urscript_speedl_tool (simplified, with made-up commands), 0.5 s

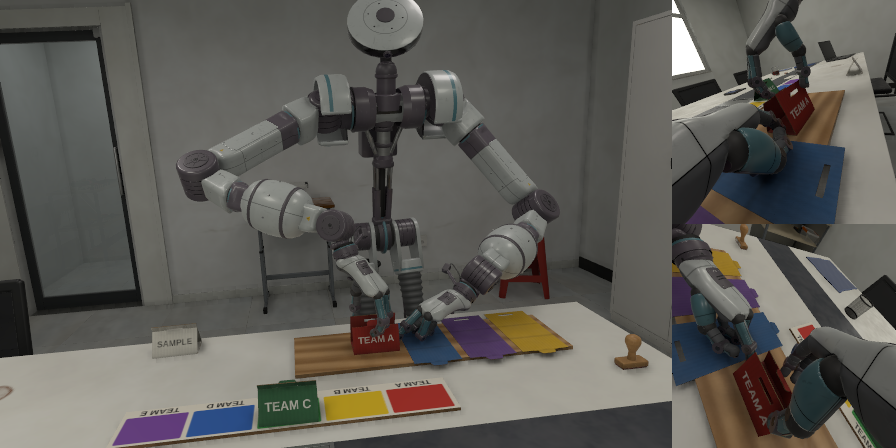R 53 479 1041, -10 99 12, 64 16 -75, 58, tips 22 19 154, 30 97 155, 6 97 155. L 184 571 1094, -44 90 5, 66 28 70, 0, tips 44 -96 117, 40 -136 150, 7 -50 81. Base. Camera 564, -1 21 98, 100 6 0

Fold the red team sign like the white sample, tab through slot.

right: speedl(in_tool([0.018, -0.003, 0.004, -0.10, -0.05, -0.43]), a=5)
right: rq_move(131)
right: set_thumb([0.000, 0.000, 0.000])
right: set_index([0.000, 0.000, 0.000])
right: set_middle([0.000, 0.000, 0.000])
left: speedl(in_tool([0.000, 0.000, 0.000, 0.00, 0.00, 0.00]), a=5)
left: rq_move(255)
left: set_thumb([0.000, 0.000, 0.000])
left: set_index([-0.003, -0.002, 0.000])
left: set_middle([0.000, 0.000, 0.000])
set_base([0.000, 0.000, 0.000])
